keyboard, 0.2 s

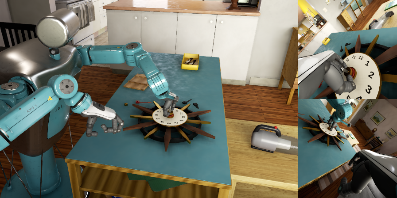R -136 492 673, 0 100 0, 97 0 22, 28, tips 16 17 107, 17 77 107, 6 44 74. L 101 600 993, 0 100 0, -47 0 -88, 13, tips 17 -27 106, 17 -65 108, 7 -44 71. Base. Camera 655, 1 47 88, 100 -1 0

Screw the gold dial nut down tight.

L> d1 e10 x3 middle 0 0 -2
